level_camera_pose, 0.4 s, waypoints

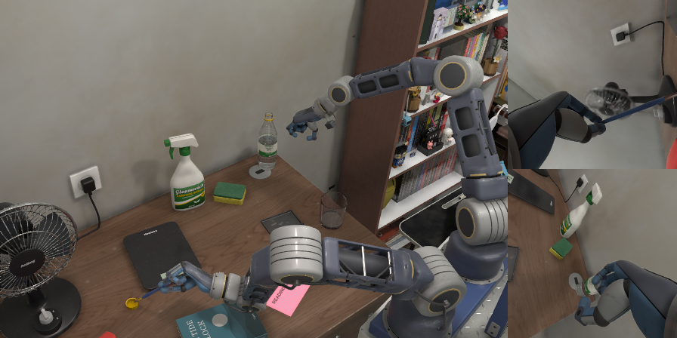R 166 1055 1417, 0 100 0, -94 0 34, 17, tips 14 19 91, 14 60 91, 5 36 62, -8 34 55. L -197 1099 881, -90 27 -33, 42 70 -58, 0, tips 13 -31 104, 14 -43 105, 5 -38 53, -8 -37 47. Camera 1263, 1 64 77, 100 -2 0
R542764604500600500406500534017t500500500i500500500m500500500r500500500 L451775470410527467542570442000t500500500i500500500m500500500r500500500

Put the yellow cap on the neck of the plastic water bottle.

L455769476412536470547570446000t503482493i503517492
